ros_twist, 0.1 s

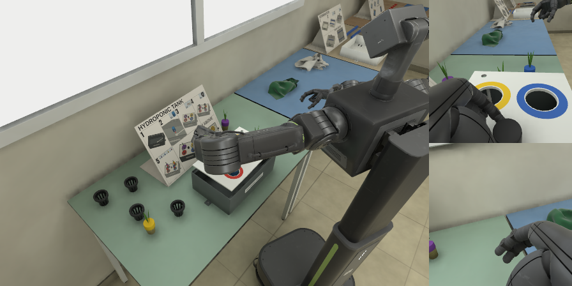R 444 -139 203, 11 76 -65, 99 -14 0, 54, tips 12 6 105, 20 72 105, 5 72 105, -8 34 56, -18 33 50. L 327 316 178, -35 -46 -82, -79 61 0, 15, tips 13 -19 104, 12 -57 105, 5 -38 53, -9 -36 47, -18 -35 43. Base. Camera -344 741 947, 66 -32 -68, -44 -90 0

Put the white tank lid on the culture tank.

right_twist: {linear: {x: 0.000, y: 0.000, z: 0.000}, angular: {x: 0.00, y: 0.00, z: 0.00}}
right_gripper: {position: 0.054}
right_thumb: {thumb_x: 0.000, thumb_y: 0.000, thumb_z: 0.000}
right_index: {index_x: 0.000, index_y: 0.000, index_z: 0.000}
right_middle: {middle_x: 0.000, middle_y: 0.000, middle_z: 0.000}
right_ring: {ring_x: 0.000, ring_y: 0.000, ring_z: 0.000}
right_little: {little_x: 0.000, little_y: 0.000, little_z: 0.000}
left_twist: {linear: {x: 0.000, y: 0.000, z: 0.000}, angular: {x: 0.00, y: 0.00, z: 0.00}}
left_gripper: {position: 0.000}
left_thumb: {thumb_x: 0.000, thumb_y: 0.000, thumb_z: 0.000}
left_index: {index_x: 0.000, index_y: 0.000, index_z: 0.000}
left_middle: {middle_x: 0.000, middle_y: 0.000, middle_z: 0.000}
left_ring: {ring_x: 0.000, ring_y: 0.000, ring_z: 0.000}
left_little: {little_x: 0.000, little_y: 0.000, little_z: 0.000}
cmd_vel: {linear: {x: 0.000, y: 0.000}, angular: {z: 0.00}}
